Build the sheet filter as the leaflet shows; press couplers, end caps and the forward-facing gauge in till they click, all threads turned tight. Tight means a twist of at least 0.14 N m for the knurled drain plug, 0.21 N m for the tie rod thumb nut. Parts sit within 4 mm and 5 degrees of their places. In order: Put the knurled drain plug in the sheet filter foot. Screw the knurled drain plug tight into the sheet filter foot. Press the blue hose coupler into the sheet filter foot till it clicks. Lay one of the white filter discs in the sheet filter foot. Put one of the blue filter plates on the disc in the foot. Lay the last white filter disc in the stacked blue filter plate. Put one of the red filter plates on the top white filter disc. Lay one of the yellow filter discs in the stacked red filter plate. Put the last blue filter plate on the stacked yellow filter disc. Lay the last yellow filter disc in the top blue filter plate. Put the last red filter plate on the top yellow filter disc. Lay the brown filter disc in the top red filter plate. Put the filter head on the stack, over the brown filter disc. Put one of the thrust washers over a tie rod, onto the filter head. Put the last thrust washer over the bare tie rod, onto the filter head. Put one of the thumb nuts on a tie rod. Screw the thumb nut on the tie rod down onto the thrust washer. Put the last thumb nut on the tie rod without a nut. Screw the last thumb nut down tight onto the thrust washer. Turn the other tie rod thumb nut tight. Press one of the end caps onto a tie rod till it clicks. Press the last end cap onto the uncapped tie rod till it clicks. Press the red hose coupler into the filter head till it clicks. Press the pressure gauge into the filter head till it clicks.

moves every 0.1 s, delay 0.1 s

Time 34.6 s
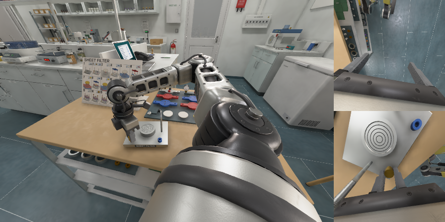C536 R458597327500600500564500423024e526532350 L388516220500600500453500412110e408495160 E438536

hold
R501500500500479500510
R501500500500457500508
R501500500500448500500e500498500
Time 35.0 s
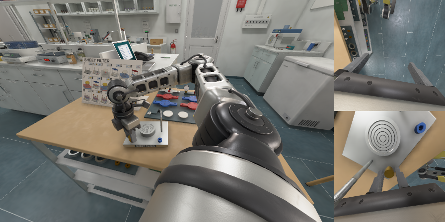C536 R458597327500600500578500437034e526533350 L388516220500600500453500412110e408495160 E438536

R500500500500448500500
R500500500500448500500
R500500500500448500500
R500499500500449500500
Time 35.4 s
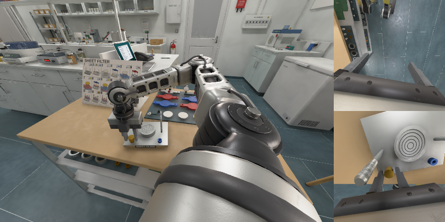C536 R459598327500600500600500509032e526533350 L388517220500600500453500412110e408495159 E438536

R500500500500449500500e500498500
R500500500500448500500
R499500500500451500500
R500500500500470500500
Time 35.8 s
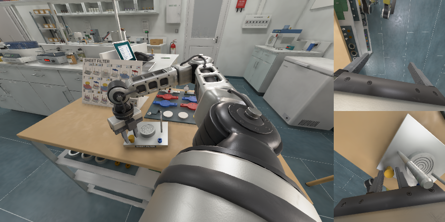C536 R459598327500600500566500576032e526533350 L388517220500600500453500412110e408495159 E438536

R500500500500489500500
hold
hold
R500500500500522500468
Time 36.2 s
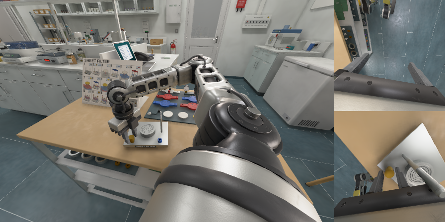C536 R458598327500600500551500586032e526533350 L388517220500600500453500412110e408495160 E438536

R500500500500543500500e501497500
R500500500500551500500
R500500500500552500500
R500500500500552500500
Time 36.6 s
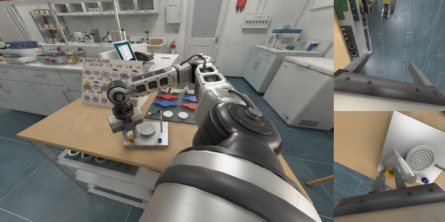C536 R458598327500600500590500543024e526533350 L388517220500600500453500412110e408495160 E438536

R500500500501552500500
R500500500501552500500e500497500
R500500500500551500500
R500500500500551500500
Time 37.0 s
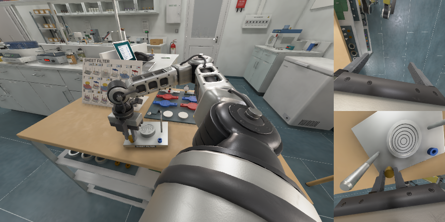C536 R458598327500600500595500468024e526533350 L388517220500600500453500412110e408495160 E438536

R501500500500548500500
R501500500500531500500
hold
hold
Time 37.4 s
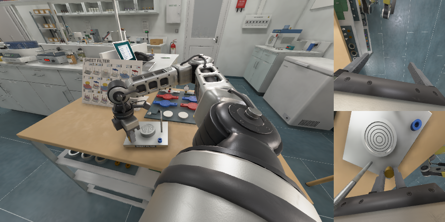C536 R458598327500600500564500423024e526533350 L388517220500600500453500412110e408495160 E438536

hold
R501500500500479500510
R501500500500457500508
R501500500500448500500e498497499
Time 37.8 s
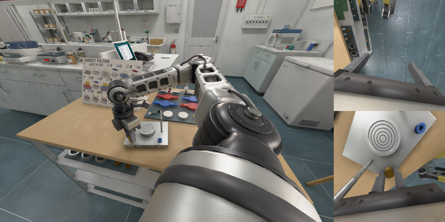C536 R459598327500600500578500437034e526533350 L388517220500600500453500412110e408495160 E438536

R500500500500448500500
R499500500500448500500
R500500500500448500500
R500500500500448500500
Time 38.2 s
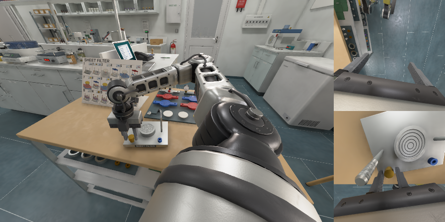C536 R458597327500600500600500509032e526532350 L388516220500600500453500412110e408495160 E438536

R500500500500449500500
R500500500500449500500e499498500
R500500500500452500500
R500500500500469501500
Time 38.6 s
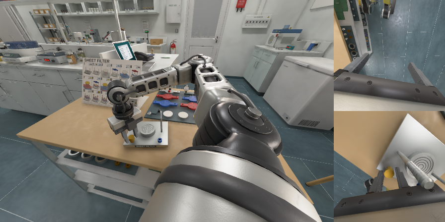C536 R459598327501600500566500575032e526533350 L388517220500600500453500412110e408495160 E438536

hold
R500500500500498500500
hold
hold
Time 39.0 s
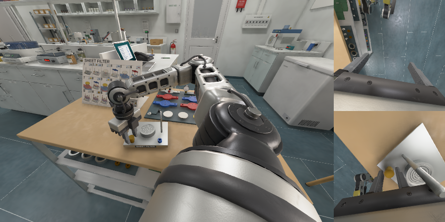C536 R458598327500600500550500586032e526533350 L388517220500600500453500412110e408495159 E438536

R500500500500522500467
R500500500500543500500
R500500500500551500500e501497500
R500500500500552500500
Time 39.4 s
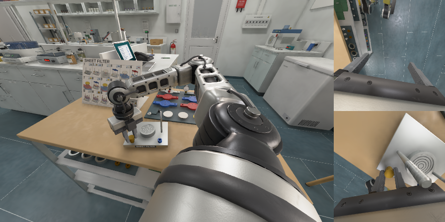C536 R458598327500600500580500560024e526534350 L388517220500600500453500412110e408495159 E438536

R500500500500552500500
R500500500500552500500
R500500500500552500500
R500500500500552500500
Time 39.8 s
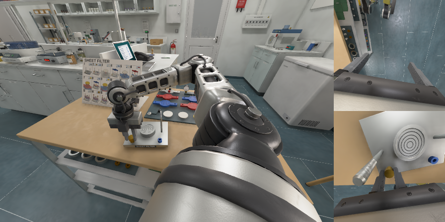C536 R458598327500600500599500487024e526533350 L388517220500600500453500412110e408495160 E438536

R501500500500552500500e501498500
R501500500500548500500
R501500500500530500500
R501500500500511500500
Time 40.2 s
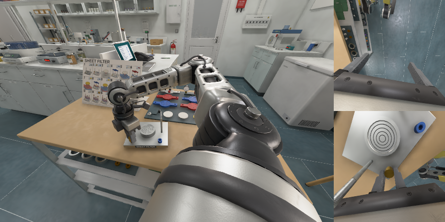C536 R458598327500600500566500425024e526533350 L388517220500600500453500412110e408495159 E438536

hold
hold
R501500500500478500510
R501500500500457500508
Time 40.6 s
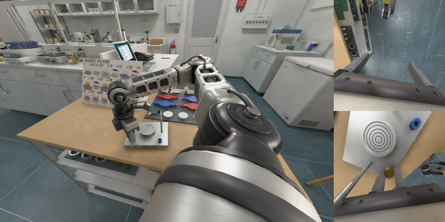C536 R458598327500600500566500424024e526533350 L388517220500600500453500412110e408495159 E438536

R501500500500448500500
R500500500500448500500e500498500
R500500500500448500500
R499500500500448500500
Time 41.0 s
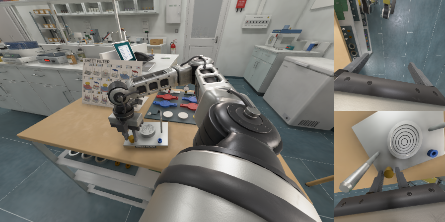C536 R459598327500600500599500490032e526534350 L388517220500600500453500412110e408495159 E438536

R500500500500448500500
R500500500500449500500e501497500
R500500500500449500500
R500499500500452500500
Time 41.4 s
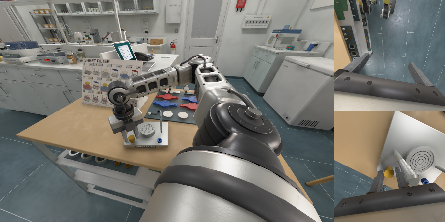C536 R459598327500600500579500562032e526533350 L388517220500600500453500412110e408495159 E438536

R500500500500469500500
hold
hold
hold
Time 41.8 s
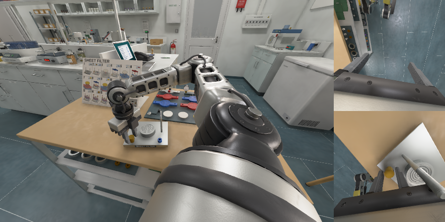C536 R458598327500600500551500586032e526533350 L388517220500600500453500412110e408495160 E438536

R500500500500521500468
R500500500500543500500
R500500500500551500500e501497500
R500500500500551500500
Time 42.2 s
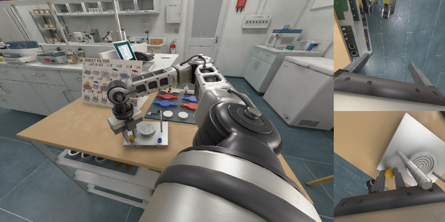C536 R458598327500600500581500559024e526533350 L388517220500600500453500412110e408495160 E438536

R500500500500552500500
R500500500500552500500
R500500500501552500500
R500500500501552500500
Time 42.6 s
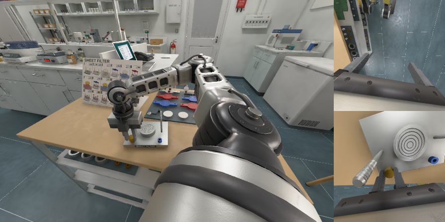C536 R458598327500600500599500487024e526533350 L388517220500600500453500412110e408495160 E438536

R501500500500552500500e501499500
R501500500500548500500
R501500500500530500500
R501500500500511500500
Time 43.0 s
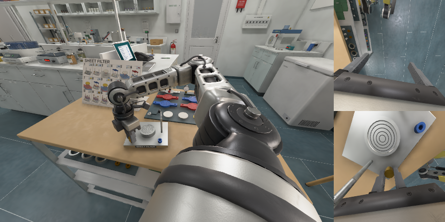C536 R458598327500600500566500425024e526533350 L388517220500600500453500412110e408495159 E438536

hold
hold
R501500500500478500510
R501500500500457500508
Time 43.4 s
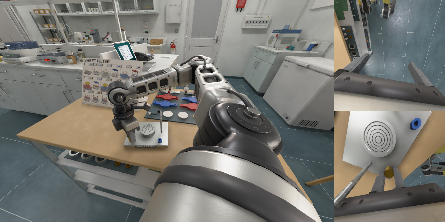C536 R458598327500600500566500425024e526534350 L388517220500600500453500412110e408495159 E438536

R500500500500448500500e501496500
R500500500500448500500
R499499500500448500500
R500500500500448500500
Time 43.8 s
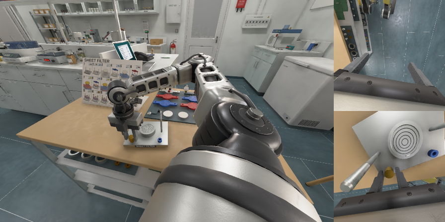C536 R459598327500600500600500490032e526532350 L388517220500600500453500412110e408495160 E438536

R500500500500449500500
R500500500500449500500
R500500500500448500500e500498500
R500500500500452500500
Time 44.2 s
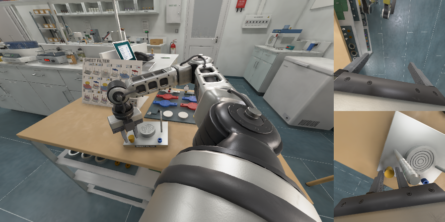C536 R458598327500600500579500562032e526533350 L388517220500600500453500412110e408495160 E438536

R500500500500470500500
R500500500500489500500
hold
hold
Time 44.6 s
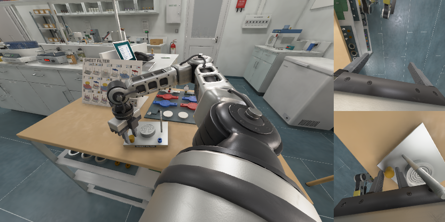C536 R458598327500600500551500586032e526533350 L388517220500600500453500412110e408495160 E438536

R500500500500521500468
R500500500500543500500
R500500500500551500500
R500500500500551500500e501498500
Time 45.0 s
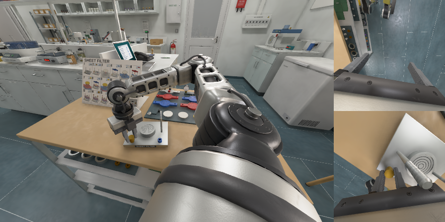C536 R458598327500600500581500559024e526533350 L388517220500600500453500412110e408495160 E438536

R500500500500552500500
R500500500500552500500
R500500500500552500500
R500500500500552500500
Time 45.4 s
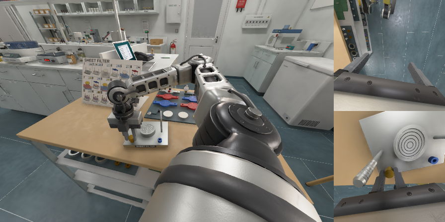C536 R458598327500600500599500487024e526533350 L388517220500600500453500412110e408495160 E438536

R500500500500552500500e501497500
R501500500500548500500
R501500500501530500500
R501500500500511500500
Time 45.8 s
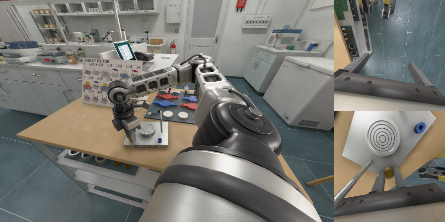C536 R458598327500600500566500425024e526533350 L388517220500600500453500412110e408495160 E438536

R500500500500502500500
hold
hold
R501500500500478500510
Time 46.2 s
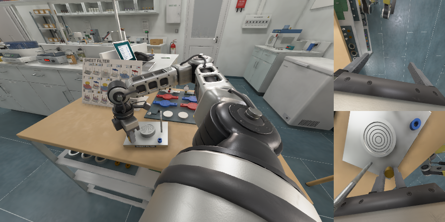C536 R458598327500600500563500422024e526533350 L388517220500600500453500412110e408495160 E438536

R501500500500457500508
R500500500500449500500
R499500500500448500500e499497500
R500500500500448500500
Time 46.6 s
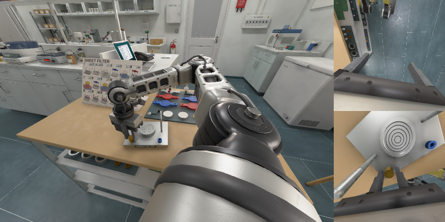C536 R458598327500600500596500471032e526533350 L388517220500600500453500412110e408495160 E438536

R500500500500448500500
R500500500500448500500
R500500500500449500500
R500500500500449500500
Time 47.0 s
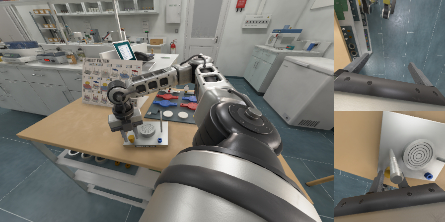C536 R458598327500600500589500546032e526533350 L388517220500600500453500412110e408495160 E438536

R500500500500452500500e500498500
R500500500500469500500
hold
hold
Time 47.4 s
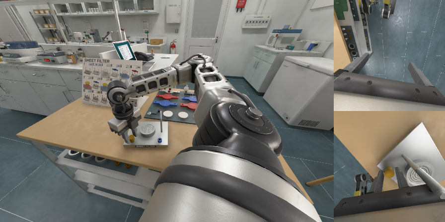C536 R458598327501600500551500586032e526533350 L388517220500600500453500412110e408495160 E438536

hold
R500500500500521500468
R500500500500543500500
R500500500500552500500
